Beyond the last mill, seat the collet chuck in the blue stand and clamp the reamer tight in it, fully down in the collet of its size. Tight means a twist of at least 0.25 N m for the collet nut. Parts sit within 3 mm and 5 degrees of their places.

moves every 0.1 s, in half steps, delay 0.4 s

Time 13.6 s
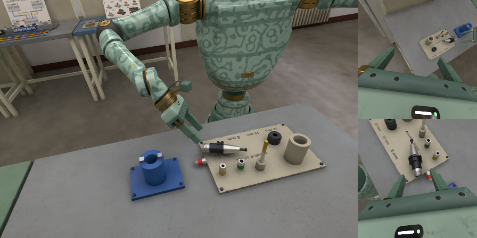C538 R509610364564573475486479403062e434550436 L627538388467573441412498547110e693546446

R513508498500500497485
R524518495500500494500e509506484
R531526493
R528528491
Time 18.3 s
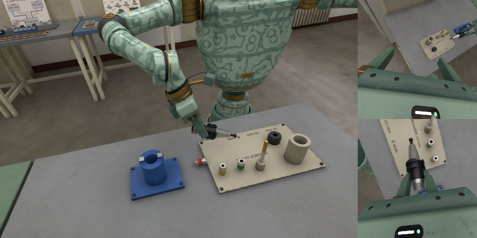C538 R509601359538592491514484402032e443543422 L627538388467573441412498547110e693546445

R467462488492480531500
R466462487492482531500
R467464485491482530500e513458495
R467464485490480531500
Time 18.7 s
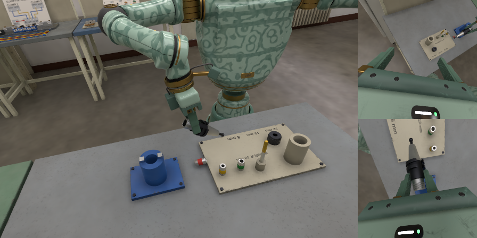C538 R502595357516598492531488406032e447536417 L627538388467573441412498547110e693546445

R467462485488480530500
R466464484488480530500
R464464483485482530500
R465464481484480529500
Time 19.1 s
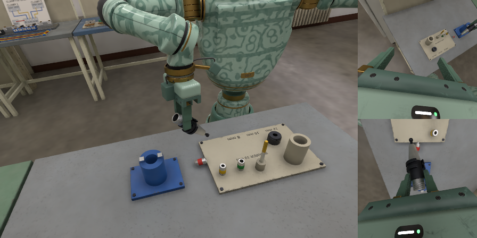C538 R495588353495599487545491411032e450528415 L627538388467573441412498547110e693546445

R467464483484480529500
R465464481482482527500
R465464481480482527500
R465466481480480527500
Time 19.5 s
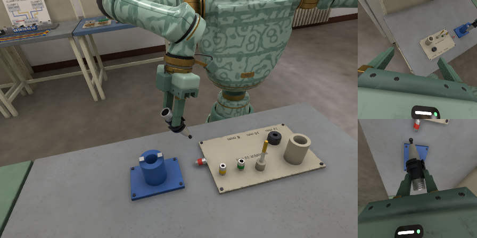C538 R487582350475594476559494419032e451522416 L627538388467573441412498547110e693546446

R463468481481482526500
R461472480481484523500
R467490483485488516500
R474514487492492509500
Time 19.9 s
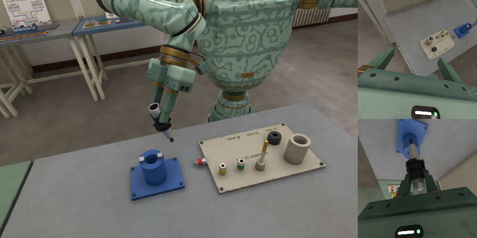C538 R480575345462583459570497429032e450518418 L627538388467573441412498547110e693546446

R484534493496498504500
R494538500
R502526504
hold
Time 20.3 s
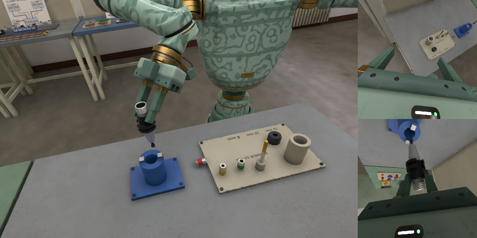C538 R473573341456572446578500437032e447518421 L627538388467573441412498547110e693546446

hold
hold
hold
hold
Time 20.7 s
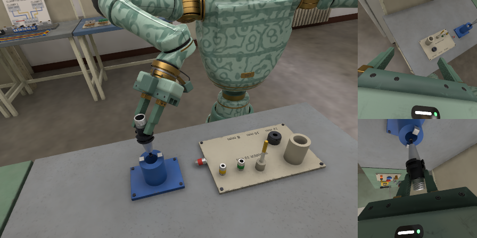C538 R471580340456571445578500437032e446522421 L627538388467573441412498547110e693546446

hold
R502492504
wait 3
R500516497499500501500
R500538494499500504500
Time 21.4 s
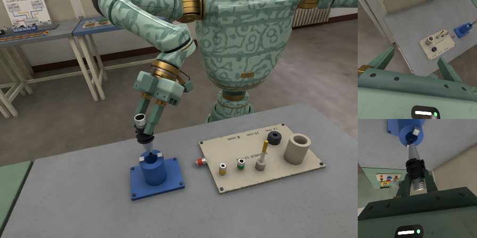C538 R471579340456571445578500437032e446521421 L627538388467573441412498547110e693546446

R500552494
R501554499
R500554503499502501500
R502548504
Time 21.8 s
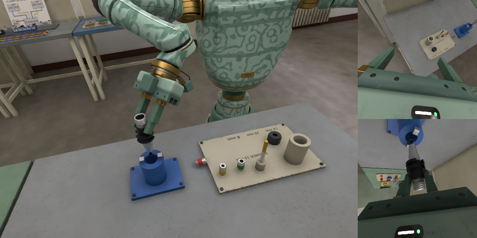C538 R471580340456571445578500437032e446522420 L627538388467573441412498547110e693546446

R500532503500500500500
R501518501
R500514503
R499520501
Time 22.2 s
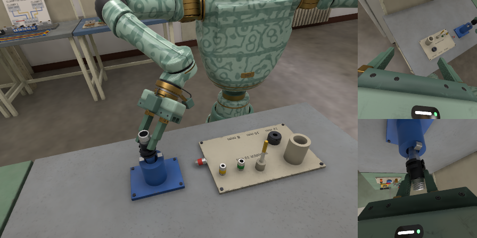C538 R471593339454570445577501437032e448527417 L627538388467573441412498547110e693546446

R499516499
R500502500
hold
hold
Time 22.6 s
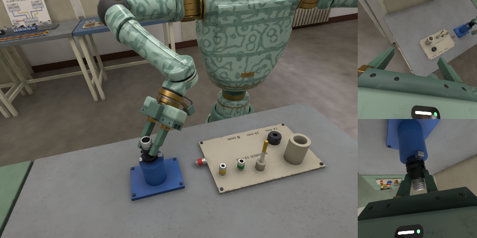C538 R472598340454569444578501437032e449529416 L627538388467573440412498547110e693546446

R499504499501500501524
hold
hold
R500502503501500499500
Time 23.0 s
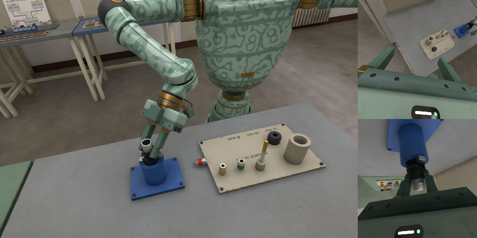C538 R471599339454569444577500437032e449530416 L627538388467573440412498547110e693546446

R503496506
R513478518
R526462530
R538456538503508497500
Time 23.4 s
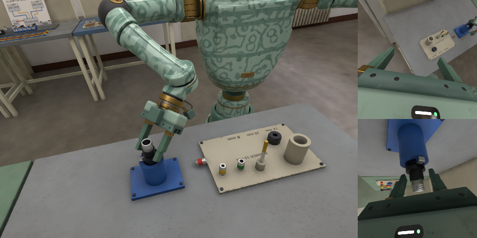C538 R471600339454569445577501437056e450530415 L627538388467573441412498547110e693546446

R542460540507518493500
R539472531510526490500
R533488520512532487500
R530496515514534485500
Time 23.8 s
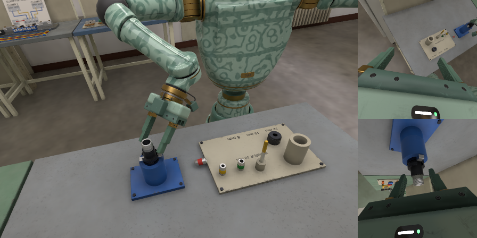C538 R475595343454570445577501436056e449528416 L627538388467573441412498547110e693546446

R530500515512534487500
R533500515511534486500
R533502515509534484500
R533504512508534483500
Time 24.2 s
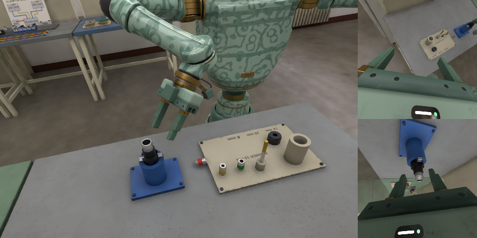C538 R482590349451577460563500422056e454523413 L627538388467573441412498547110e693546446

R531504510507534481500
R533506509505534483500
R533504509505534483500
R534506507504534481500
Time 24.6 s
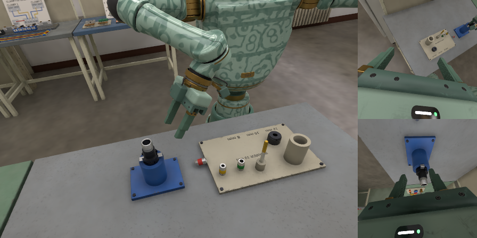C538 R489591352452585478542501409056e460523408 L627538388467573441412498547110e693546446

R534506505501534482486
R534508505501534482500
R534508505501534482500
R534508505499534483500
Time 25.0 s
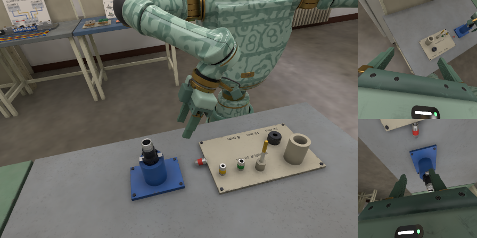C538 R496592353459591493518501402056e465525405 L627538388467573441412498547110e693546446

R533508503498534482500
R533508503497534480500
R533510500495534482500
R533510500494534483500
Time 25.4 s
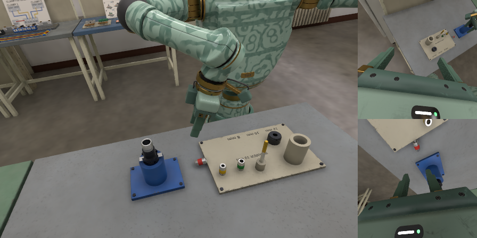C538 R503594354471596502493500400042e467529403 L627538388467573441412498547110e693546446

R534510499494534483500
R534510499492534485500
R532510498491534483500
R531512496490534485500
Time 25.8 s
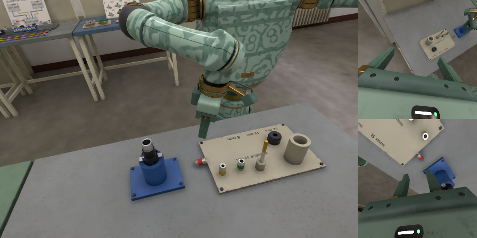C538 R510596354485599505469500405042e467534402 L627538388467573441412498547110e693546446

R531512496490534485500
R531512496488534486500
R530512495487534488500e495536506
R528514494487534488500e493536507
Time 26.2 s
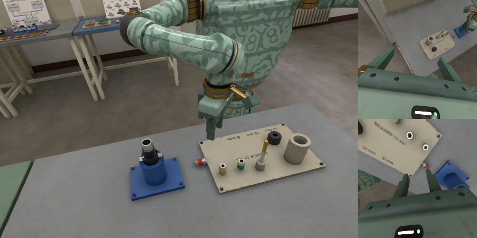C538 R517598354498600502446500416042e466539403 L627538388467573441412498547110e693546446

R527516492487534488500
R525516494486534489500
R527514492484534491500
R524516492483534492500
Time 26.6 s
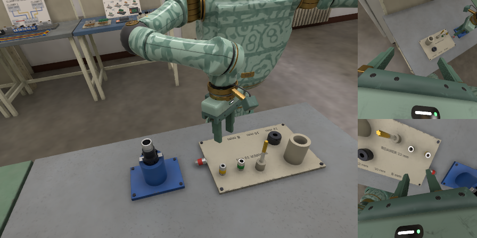C538 R523600353506600494429500429042e464545404 L627538388467573441412498547110e693546446

R522520491483532492500
R521524487481534493500
R519528485483532495500
R515538484489522498500
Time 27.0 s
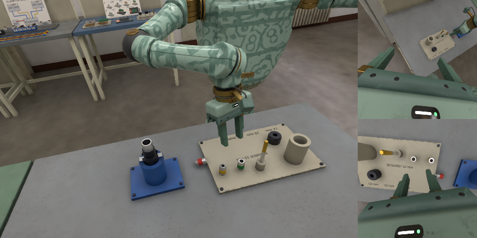C538 R529604351511597480412500452042e464551405 L627538388467573441412498547110e693546446

R511542486493510499500
R504528490497504500500
R501510496
hold
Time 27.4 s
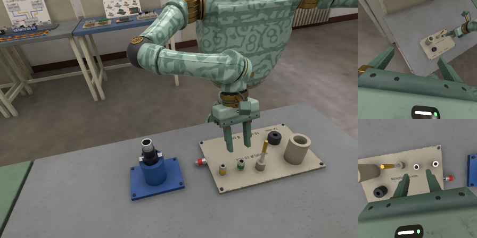C538 R534610348509594466404500473042e466557405 L627538388467573441412498547110e693546446

hold
R498510496499500499500
R500520492497500497500
R501520490
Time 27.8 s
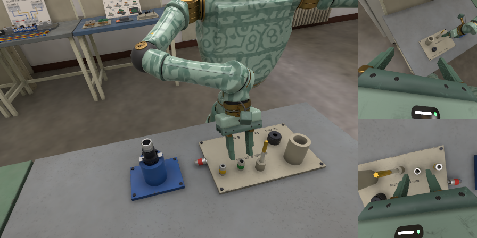C538 R535615346508593464403500476042e468560404 L627538388467573441412498547110e693546446

R501514493
hold
R500502500
hold
R500498500500500500460
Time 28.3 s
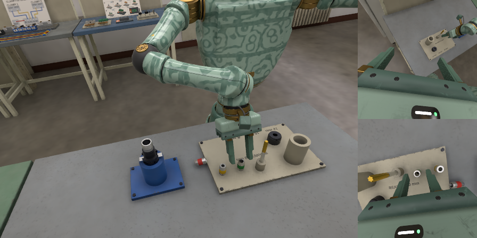C538 R535618344510592463403501476042e469562405 L627538388467573441412498547110e693546446

R501498501500500500460
R500500503500500500460
R499500501
hold
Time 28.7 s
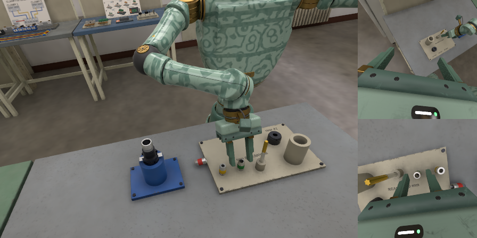C538 R535619344510592463403501476042e469563405 L627538388467573441412498547110e693546446

hold
hold
hold
R499502499
hold
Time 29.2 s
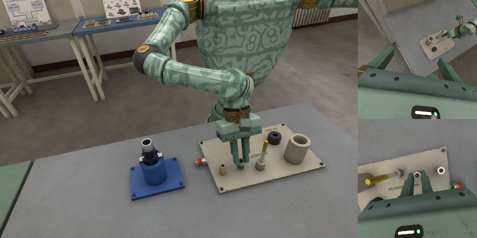C538 R535619344510592463403501476018e469563405 L627538388467573441412498547110e693546446

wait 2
R494480500
R486456500500502500500
R463432498500508500500
R441424499500516500500
R424424499500520500500
R418430497500520500500
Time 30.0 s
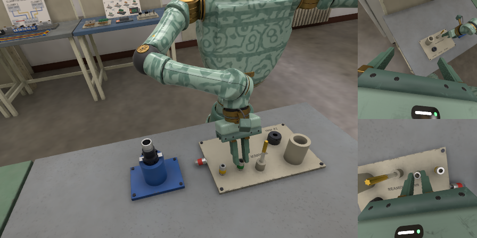C538 R535618344510592463403501476018e469562405 L627538388467573441412498547110e693546446

R415434497500520500500
R412436497500522500500
R409438497500522500500
R409442497503520500500
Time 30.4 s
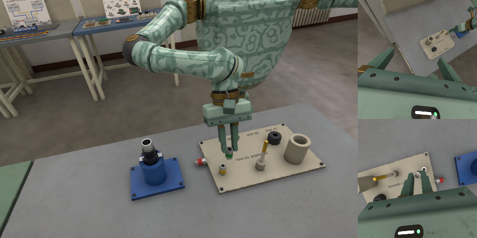C538 R524603344506592462401501485018e461554407 L627538388467573441412498547110e693546446

R405444496501520501500
R404448497500522500500
R404452497500522500500
R404460497500520500500
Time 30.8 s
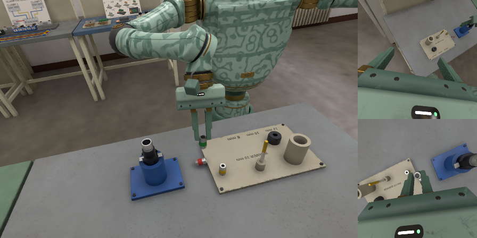C538 R506590343501592461400501500018e452547413 L627538388467573441412498547110e693546446

R418478497500514500500
R436496498499508501500
R465518500499504501500
R486528500
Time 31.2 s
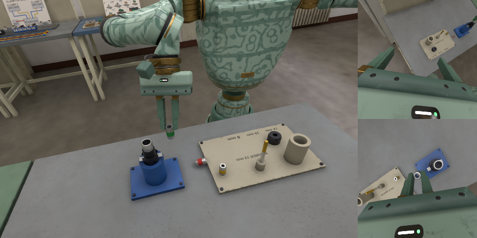C538 R486580342495593462401501515018e445542419 L627538388467573441412498547110e693546446

R499522501
hold
hold
hold
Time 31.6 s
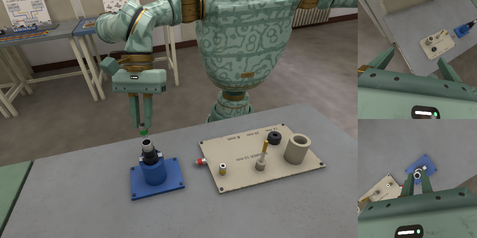C538 R472578341492592463403501523018e441541424 L627538388467573441412498547110e693546446

hold
R503502500501502501500
R504506498
R504508498
R503510500
